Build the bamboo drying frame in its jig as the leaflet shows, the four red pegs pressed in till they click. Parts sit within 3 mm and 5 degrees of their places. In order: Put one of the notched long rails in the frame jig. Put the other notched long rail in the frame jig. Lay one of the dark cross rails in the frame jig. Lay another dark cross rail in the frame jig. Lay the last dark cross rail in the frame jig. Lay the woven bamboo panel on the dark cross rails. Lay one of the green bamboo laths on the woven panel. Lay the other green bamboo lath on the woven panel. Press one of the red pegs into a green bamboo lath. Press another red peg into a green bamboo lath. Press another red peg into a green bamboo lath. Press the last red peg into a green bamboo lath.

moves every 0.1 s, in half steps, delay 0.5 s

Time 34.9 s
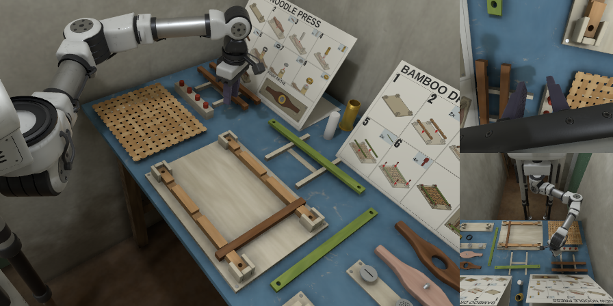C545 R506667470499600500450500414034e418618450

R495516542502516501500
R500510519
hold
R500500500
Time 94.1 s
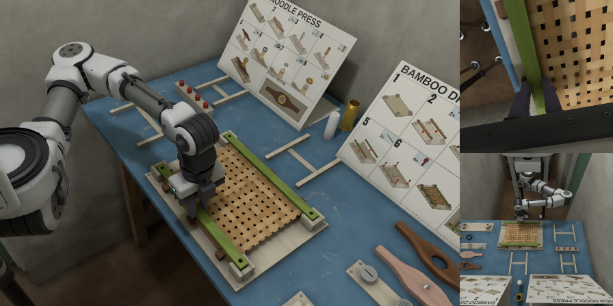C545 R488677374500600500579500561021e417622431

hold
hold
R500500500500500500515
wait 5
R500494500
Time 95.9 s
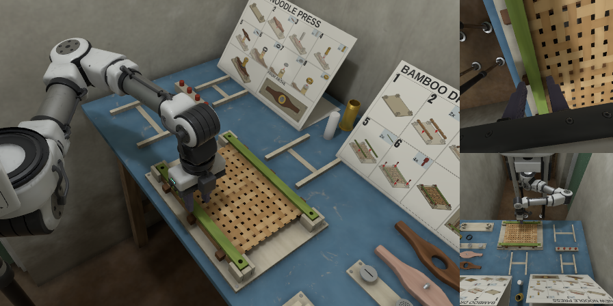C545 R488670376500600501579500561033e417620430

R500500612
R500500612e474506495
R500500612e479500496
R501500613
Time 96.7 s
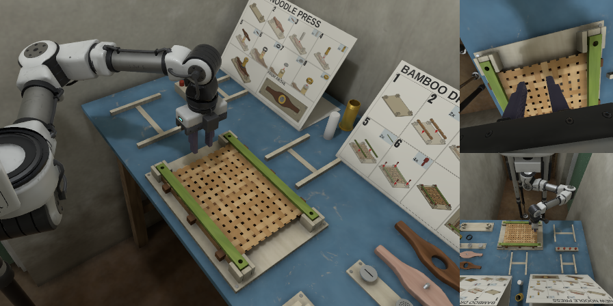C545 R488664415499600500579501561033e400621429

R503504611e519494503
R502508608
R503516599
R502522587
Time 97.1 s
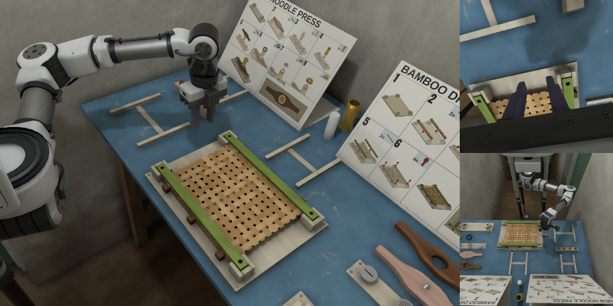C545 R488664438499600500579501561033e399622428

R502522563
R503516540
R504508519
hold
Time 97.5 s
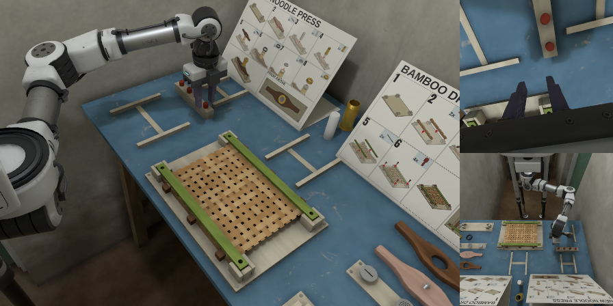C545 R488665460499600500579501561033e403622429

hold
hold
R501506498
R501512498
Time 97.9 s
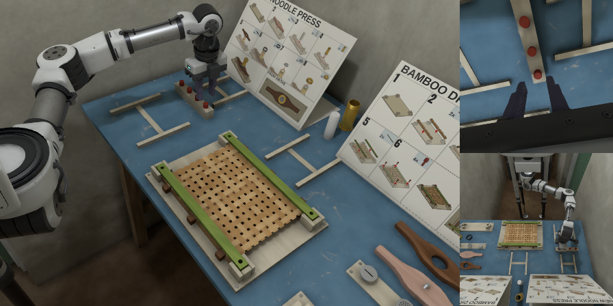C545 R488669471499600500579501561033e408624430

R501522498e496504500
R500530500
R500534500
R500534500
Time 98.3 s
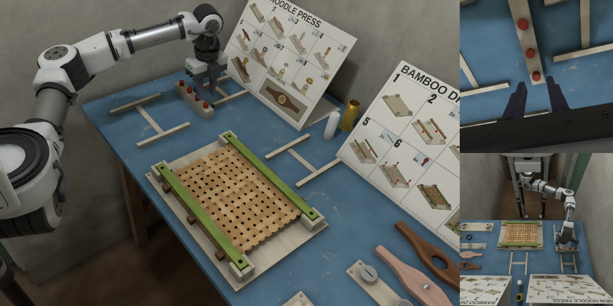C545 R488669472499600500579500561033e409624430

R500524500
R500516500
hold
hold
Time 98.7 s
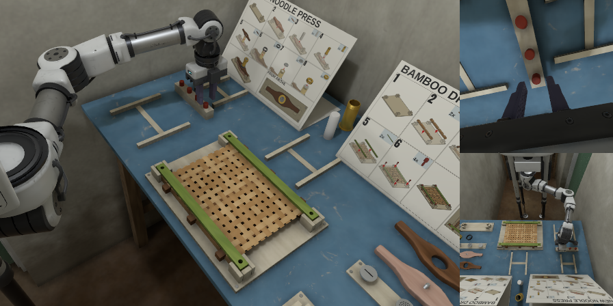C545 R488673472499600501579500561033e408625430

R500500500
R500500500500500500467
hold
hold
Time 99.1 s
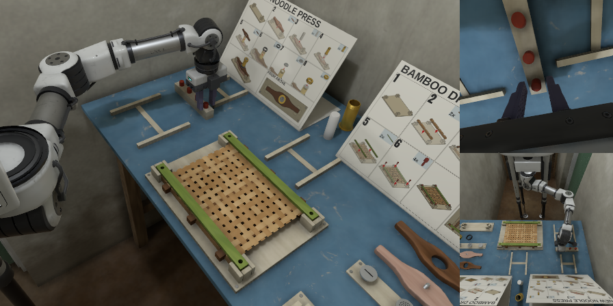C545 R488678472499600500579500561033e408628430

hold
hold
hold
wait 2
R500492500
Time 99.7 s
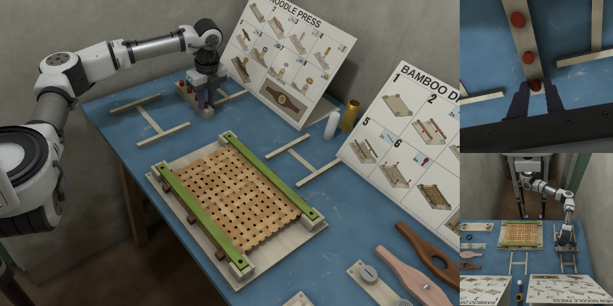C545 R488678472499600500579501561017e408628430

R500482500
R501464498
R503450495
R510440485e506466499
R519436470e513460499
R533440448
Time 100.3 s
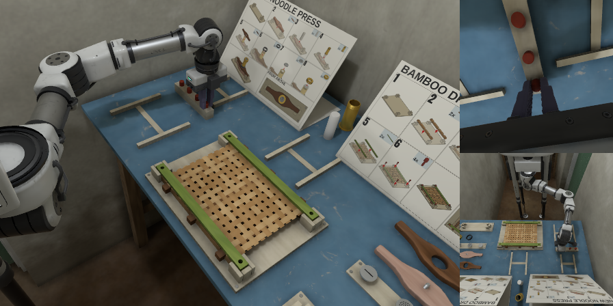C545 R488677472499600500579500561014e408628430

R547448430
R557464415
R561480408e533484500
R564490403
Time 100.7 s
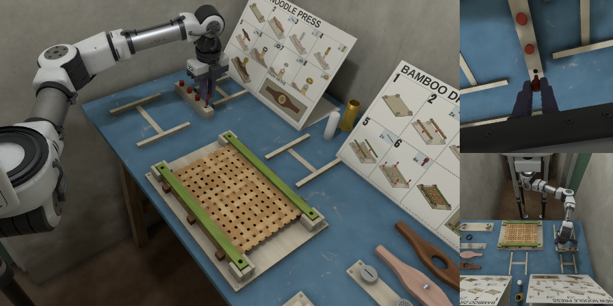C545 R489667470499600501579500561014e409624430

R564496403
R566500400e553498499
R565502402e557494496
R565500402e559490493
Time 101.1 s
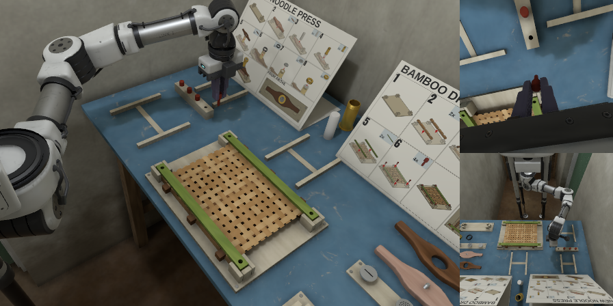C545 R499658455499600501579500561014e413619430

R565500402
R566500400
R565500402e575496484
R565500402e575492479
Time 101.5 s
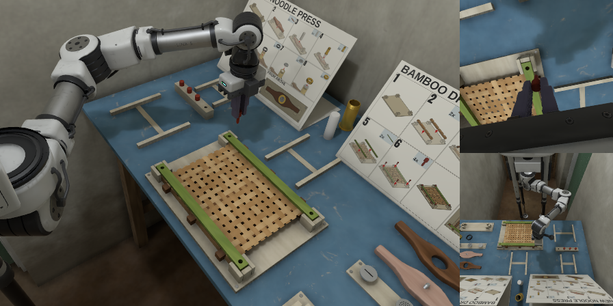C545 R513657436499600501579500561014e423617430

R565500402e578492474
R565500402e582494469
R565502402e582496465
R564508403e580498461
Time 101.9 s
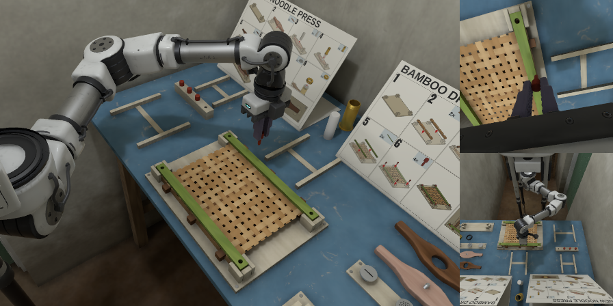C545 R524657418499600501579500561014e436616428

R562516407e580502456
R554524420e565506461
R543532437
R526530460
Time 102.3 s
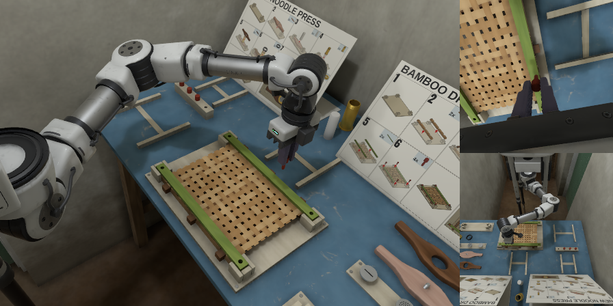C545 R538657398499600501579500561014e452614423

R514522478
R505512492
hold
hold
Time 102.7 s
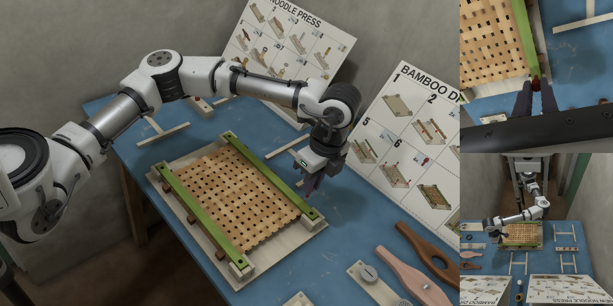C545 R551661378499600501579500561014e468614415

hold
hold
R499504502
R499508502
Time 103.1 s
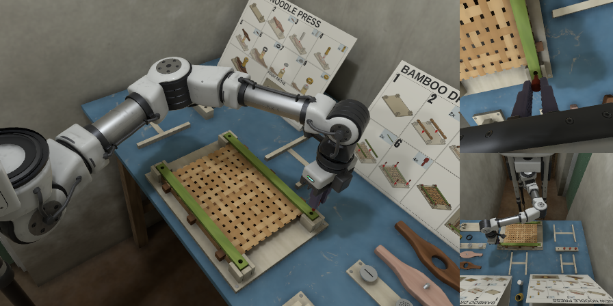C545 R554665374500600501579499561014e473617412

R499512502
R500512500
R500510500
R500510500
R500510500
R500512500
R500512500
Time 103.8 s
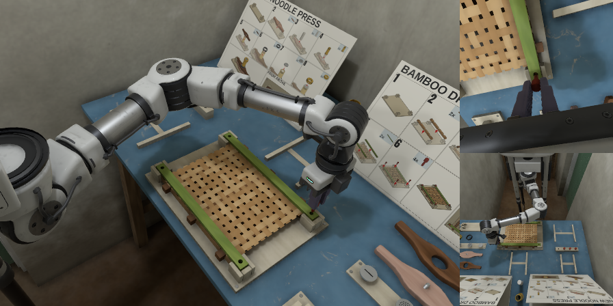C545 R554666374500600501579499561014e472618412

R500512500
R500512500
R500514500
R500516500
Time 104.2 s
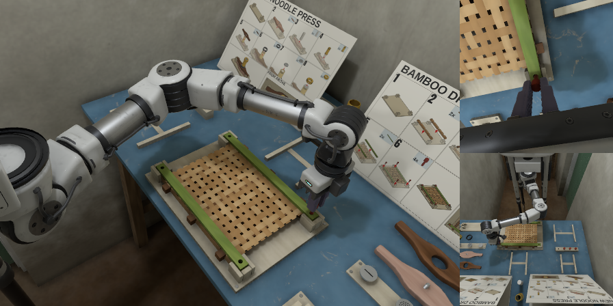C545 R554668374500600501579500561014e472619413

R500516500
R500514500
R500518500
R500520500
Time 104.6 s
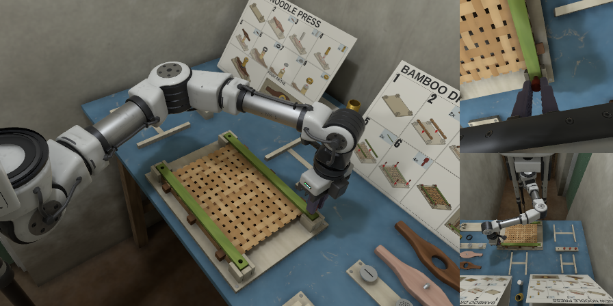C545 R554670374500600501579499561014e472620413

R500524500e503504499
R500522500
R500518500
hold
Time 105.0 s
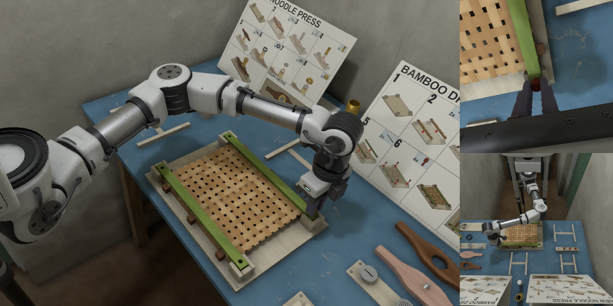C545 R554672374500600501579499561014e472621413

hold
hold
R500506500
R500504500499500502518
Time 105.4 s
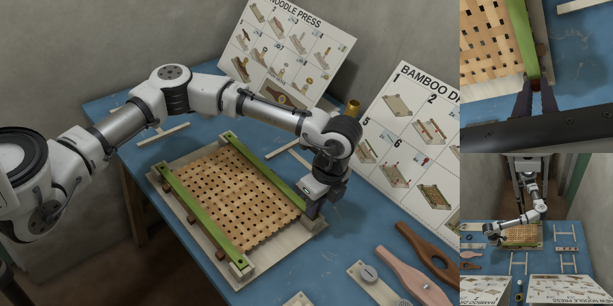C545 R554674374500600501579499561014e472621413

hold
R500502500500500500500
hold
hold
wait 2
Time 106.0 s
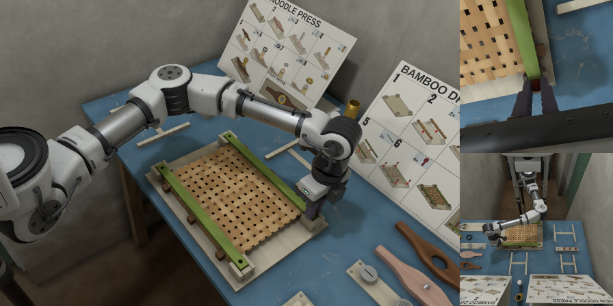C545 R554674374500600501579500561014e472622413

hold
R500492500
R499482502
R496466507
R489456517
R476452537e470472517
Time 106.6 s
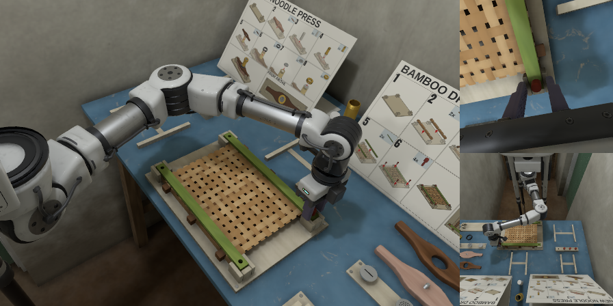C545 R554675374500600501579500561032e472622413

R462456556e451474528
R449468576e436484537
R441480588e426496541
R437492595e419504541
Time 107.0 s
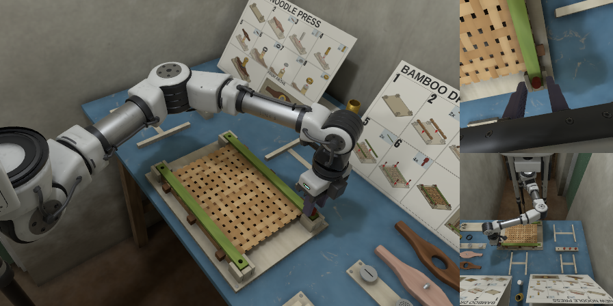C545 R553670375500600501579500561032e472620413

R435498598e417506537
R435502598e418504531
R433500597e419506526
R433500597e422504521
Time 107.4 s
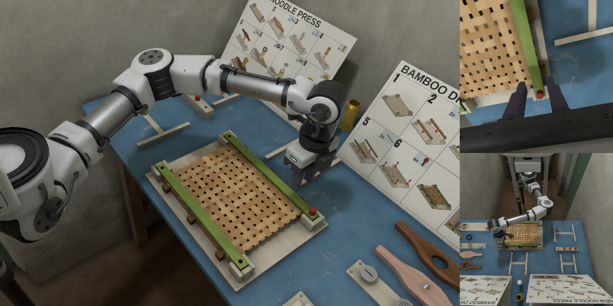C545 R545662387500600501579499561032e463616418

R435498598e423504517
R435500598e428504513
R435500598e432502509
R435500598
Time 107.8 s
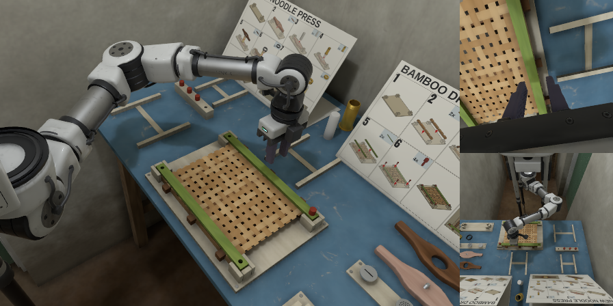C545 R534662405500600501579500561032e446617426

R435502598
R435500598e448506503
R433500597e452498500
R433500597e458498499
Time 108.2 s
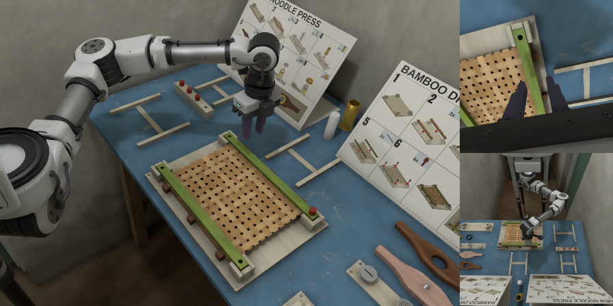C545 R518661427500600500579500561032e430618429

R435502598e463500498
R436508597e472502499
R438516593e477508499
R442524584e483510501
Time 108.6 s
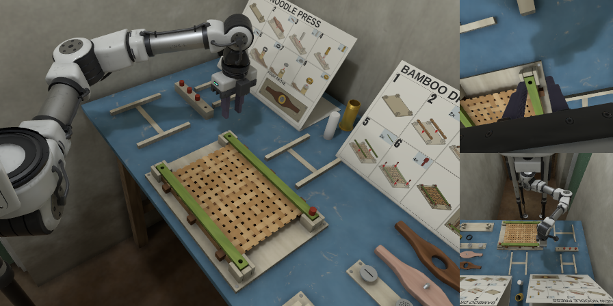C545 R505661447499600500579500561032e418619430

R451530573502500501500
R463526554
R477520535
R489510517
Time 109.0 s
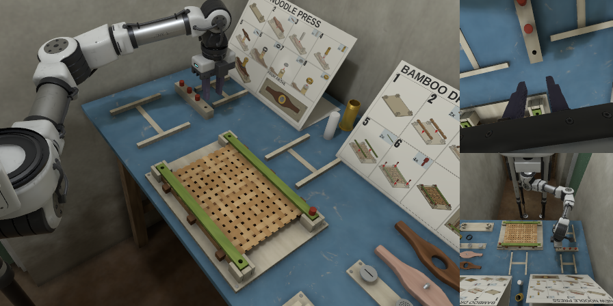C545 R491662466499600500579501561032e410619430

R497504505
hold
hold
R500504500
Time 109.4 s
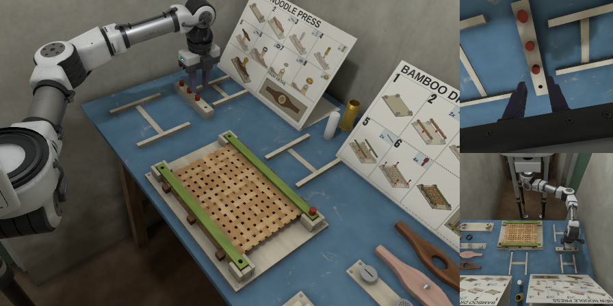C545 R482667479499600500579501561032e408622430

R502512501
R502522501
R502530501
R500534500
R500534500
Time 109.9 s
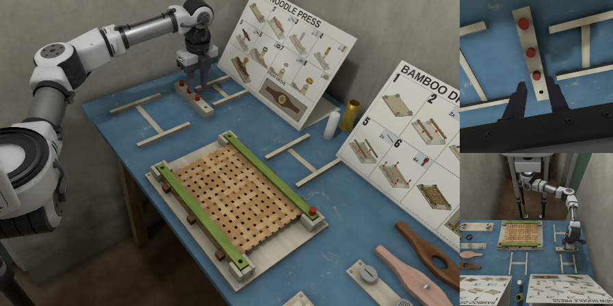C545 R481668481499600500579501561032e407623430

R500526500e496510500
R500516500e498502499
R500508500
hold
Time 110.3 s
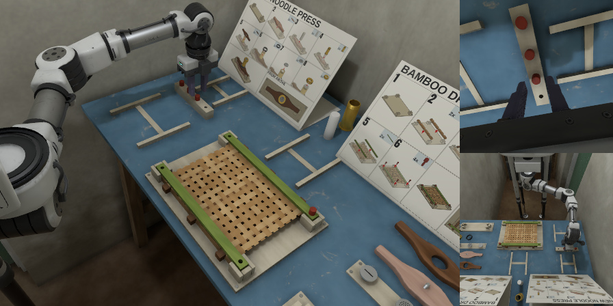C545 R481673481498600500579501561032e407625430

hold
R500498500500500500468
hold
R500500500
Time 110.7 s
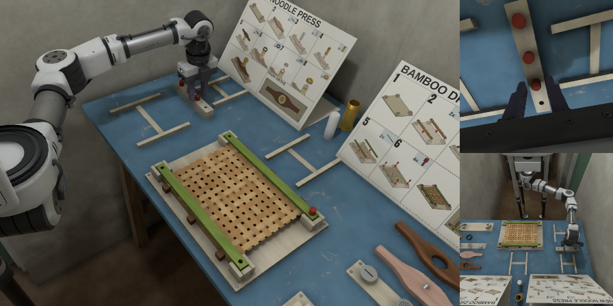C545 R481678481498600501579501561032e407627430

hold
hold
hold
hold
hold
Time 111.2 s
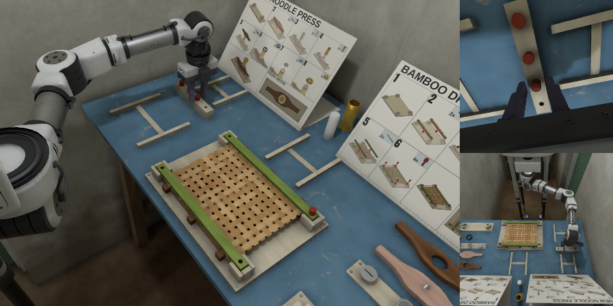C545 R481678481498600500579501561032e407627430

hold
hold
R500492500
R500480500
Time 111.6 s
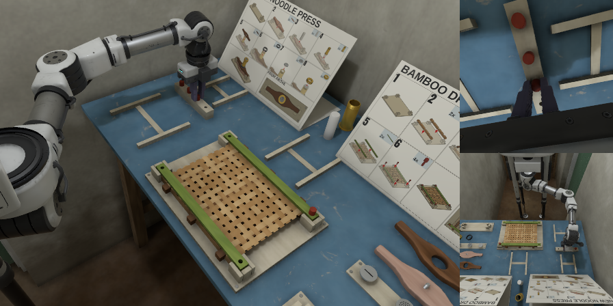C545 R481678481498600500579501561014e407627430

R500464500
R500450496
R505440482
R508436465e495462497
R513440439
R517448418
R522464400e480480494
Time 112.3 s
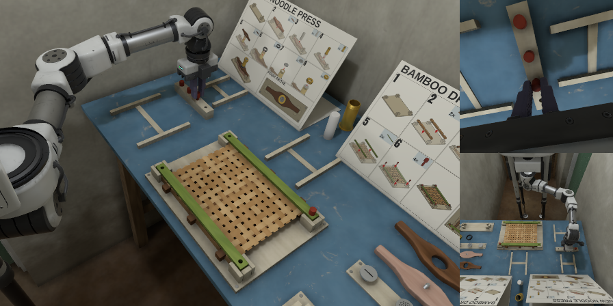C545 R481674481499600501579501561014e407626430

R524478392e484462492
R524490385e484466492
R522498384e492478495
R525502383e501490498
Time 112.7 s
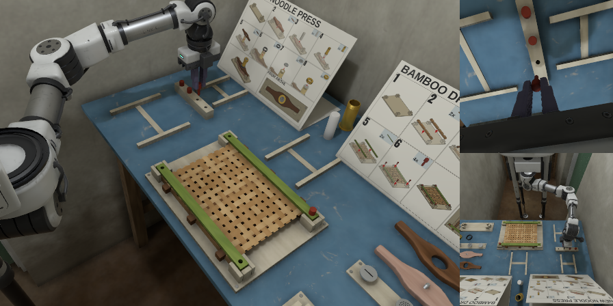C545 R483662474499600501579501561014e406619429

R527502384e512492500
R526500381e518492502
R525500383e527494503
R525500383e534490503
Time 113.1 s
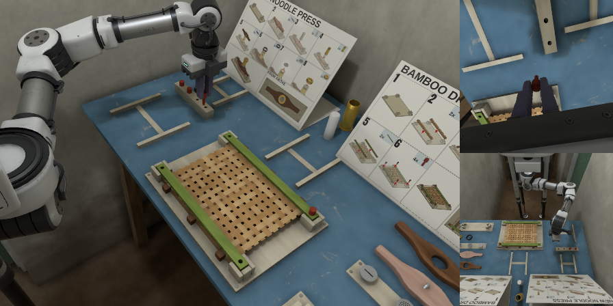C545 R488657453498600501579500561014e402613428

R527502384e538490503
R525502383e547484501
R525500383e555484500
R527500384e563480498
